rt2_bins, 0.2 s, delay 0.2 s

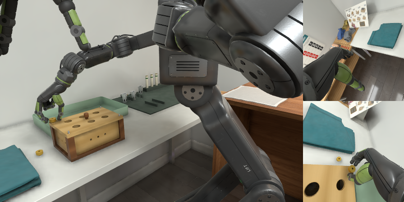R 518 100 882, -1 -1 -100, 87 49 -1, 30, tips 14 24 124, 24 70 125, 6 70 125, -10 41 62, -21 39 55. L 203 480 1174, -1 0 -100, -94 -34 1, 96, tips 15 12 123, 21 -106 124, 4 -106 125, -13 -107 122, -28 -104 102. Base. Camera -26 768 1192, 22 -92 -31, -97 -22 -3

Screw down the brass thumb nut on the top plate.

0 129 128 128 129 129 182 173 128 128 128 128 128 128 128 128 128 128 128 129 128 128 129 128 128 128 128 128 128 0 128 128 128 128 128 128 128 128 128 128 128 128 128 128 128 128 128 128
